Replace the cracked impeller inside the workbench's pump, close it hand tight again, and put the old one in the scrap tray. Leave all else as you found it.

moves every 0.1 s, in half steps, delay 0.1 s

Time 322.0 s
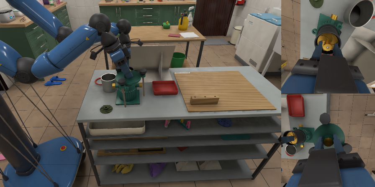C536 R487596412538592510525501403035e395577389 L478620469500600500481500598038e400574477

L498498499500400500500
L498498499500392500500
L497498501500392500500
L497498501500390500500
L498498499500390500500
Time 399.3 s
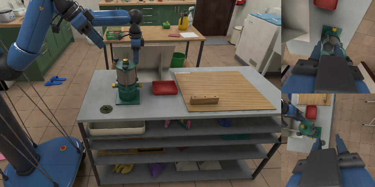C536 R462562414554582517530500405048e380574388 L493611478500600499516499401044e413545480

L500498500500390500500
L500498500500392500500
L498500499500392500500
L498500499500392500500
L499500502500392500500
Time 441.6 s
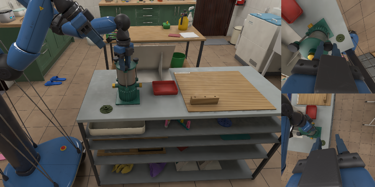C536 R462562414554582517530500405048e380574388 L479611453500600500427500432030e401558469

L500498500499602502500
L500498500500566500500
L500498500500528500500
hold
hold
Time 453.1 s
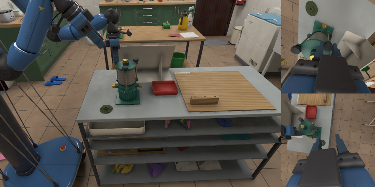C536 R462562414554582517530500405048e380574388 L464610477500600500478500597031e386571480

L502498501500500500515
L502498501500500500513
hold
hold
hold
hold
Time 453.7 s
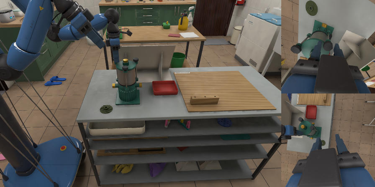C536 R462562414554582517530500405048e380574388 L464609477500600500478500597044e387570480

L498500499500492500500
L498500499500454500500
L498500499500412500500
L498500499500394500500
L500500500500392500500
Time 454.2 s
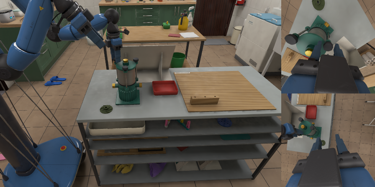C536 R462562414554582517530500405048e380574388 L464610477500600500446500584044e387571480

L500500500500392500500
L500498500500390500500
L500498500500390500500
L500500500499392502500
L500500500499392502500
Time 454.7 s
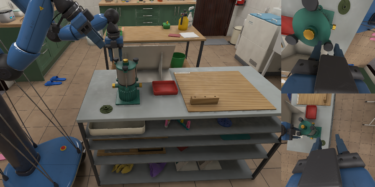C536 R462562414554582517530500405048e380574388 L464610477500600500401500485044e386571480

L499498502502390501500
L497498501502390501500
L498500499500390500500
L500500500500392500500
L500500500500392500500
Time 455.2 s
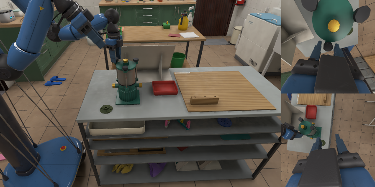C536 R462562414554582517530500405048e380574388 L464610477500600500464500407044e387571480

L500500500500390500500
L500500500500390500500
L500498500500392500500
L498498499500392500500
L498500499500390500500
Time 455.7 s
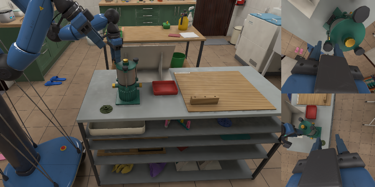C536 R462562414554582517530500405048e380574388 L464609477500600500562500422044e387571480

L500500500500392500500
L500500500500392500500
L500498500500390500500
L500500500500390500500
L500500500500392500500
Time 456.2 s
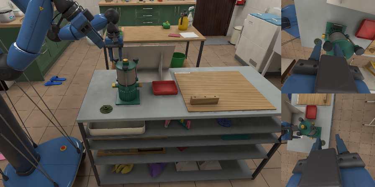C536 R462562414554582517530500405048e380574388 L464610477500600500599500515044e387571480

L498498499500392500500
L498498499500392500500
L500500500500402500500
L500500500500420500500
L499498502500452500500
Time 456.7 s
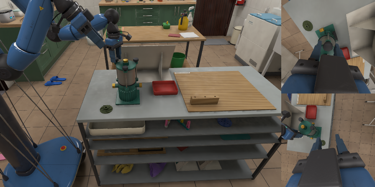C536 R462562414554582517530500405048e380574388 L464610477500600500543500590044e386571480

hold
L500500500
L500500500500500500460
L500500500500500500460
L500500500500502500460
hold
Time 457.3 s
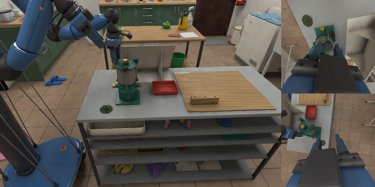C536 R462562414554582517530500405048e380574388 L464610477500600500530500595043e386571480

L500498500502500501469
hold
L500498500500508500500
L500498500500546500500
L500498500500586500500
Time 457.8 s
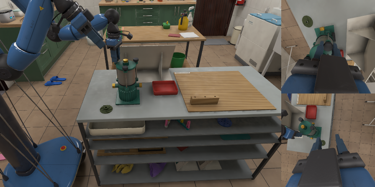C536 R462562414554582517530500405048e380574388 L464610477500600500533500594031e387570480

L499498502498606499500
L499498502498608499500
L499498502500608500500
L502498501500610500500
L502498501498610499500
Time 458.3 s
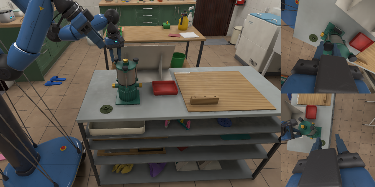C536 R462562414554582517530500405048e380574388 L464610477500600500596500529031e386571480

L502498501498610499500
L502498501500610500500
L502498501500608500500
L502498501498608499500
L502498501498610499500
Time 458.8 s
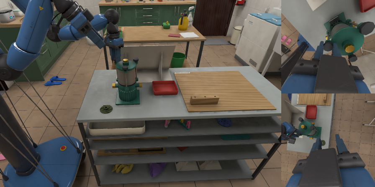C536 R462562414554582517530500405048e380574388 L464610477500600500573500431031e386571480

L502498501498610499500
L502498501498608499500
L502498501498608499500
L502498501498610499500
L503498499498610499500
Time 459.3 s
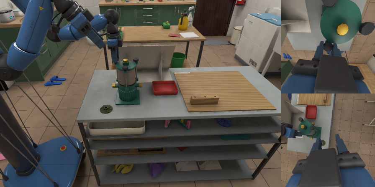C536 R462562414554582517530500405048e380574388 L464610477500600500488500401031e386571480

L503498499497608501500
L503498499497608501500
L503498499498610499500
L501498498500610500500
L501498498500610500500
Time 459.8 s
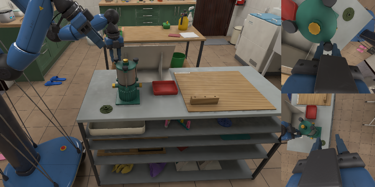C536 R462562414554582517530500405048e380574388 L464610477500600500404500471031e386571480

L501498498500610500500
L500498500500610500500
L500498500499608502500
L500498500499606502500
L500498500500596500500
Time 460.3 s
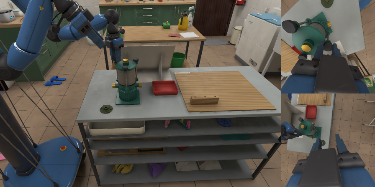C536 R462562414554582517530500405048e380574388 L464610477500600500427500568031e386571480

L500498500500580500500
L500498500500548500500
hold
hold
hold
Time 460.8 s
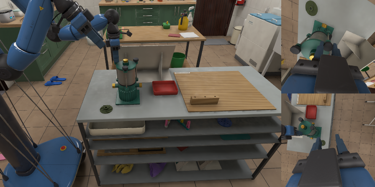C536 R462562414554582517530500405048e380574388 L464610477500600500477500597031e387571480

L500498500500500500515
L500498500500500500513
hold
hold
hold
hold
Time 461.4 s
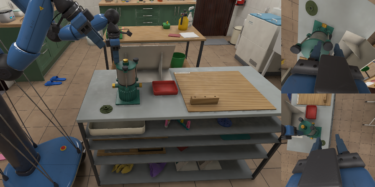C536 R462562414554582517530500405048e380574388 L464610477500600500477500597044e387570480

L498500499500476500500
L498500499500430500500
L500500500500400500500
L500500500500392500500
L500498500500392500500
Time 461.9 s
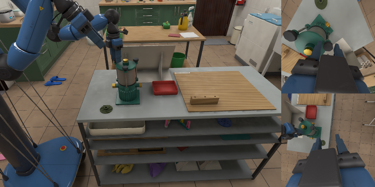C536 R462562414554582517530500405048e380574388 L464610477500600500429500571044e387571480

L500498500500392500500
L500500500500390500500
L497500501500390500500
L497500501500392500500
L500498500500392500500
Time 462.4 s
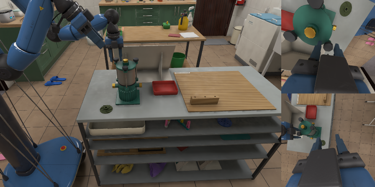C536 R462562414554582517530500405048e380574388 L464610477500600500403500474044e386571480

L500498500500390500500
L500500500499390502500
L500500500499392502500
L500498500500392500500
L500500500500390500500
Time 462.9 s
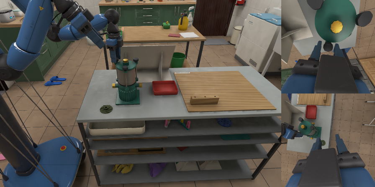C536 R462562414554582517530500405048e380574388 L464610477500600500474500404044e387571480

L498500499500390500500
L498498499500392500500
L500500500500392500500
L500500500500390500500
L500498500500390500500
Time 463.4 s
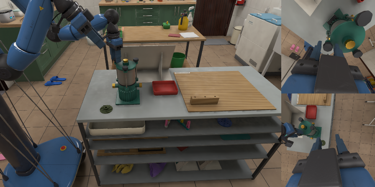C536 R462562414554582517530500405048e380574388 L464610477500600500570500429044e386571480

L500498500500392500500
L500500500500392500500
L498500499500390500500
L498500499500390500500
L500500500500392500500
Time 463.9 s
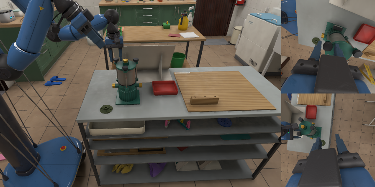C536 R462562414554582517530500405048e380574388 L464610477500600500597500525044e386571480

L500500500500392500500
L500498500500398500500
L499498502500410500500
L500498500500436500500
L500500500500470500500
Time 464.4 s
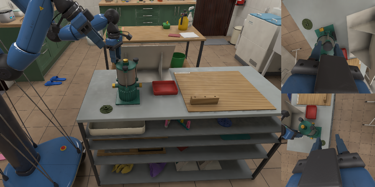C536 R462562414554582517530500405048e380574388 L464610477500600500538500593044e386571480

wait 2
L498500499500500500460
L498500499500500500460
L500498500500502500460
L500498500
L500500500500500500500
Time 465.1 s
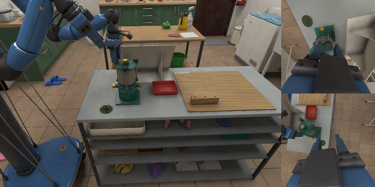C536 R462562414554582517530500405048e380574388 L464610477500600500531500595040e387571480

L500500500500500500468
L499500502
hold
L499500502500524500500
L499500502500568500500
L499500502500598500500
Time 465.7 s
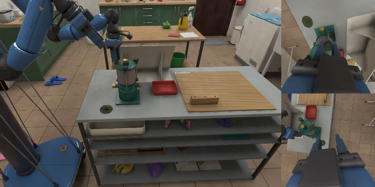C536 R462562414554582517530500405048e380574388 L464610477500600500538500592031e386571480

L499500502500608500500
L499500502500610500500
L499500502500610500500
L501500503500610500500
L501500503500610500500
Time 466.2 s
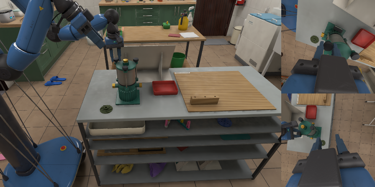C536 R462562414554582517530500405048e380574388 L464610477500600500598500518031e386571480

L501500503500610500500
L501500503500608500500
L502500501500608500500
L502500501500610500500
L502500501500610500500
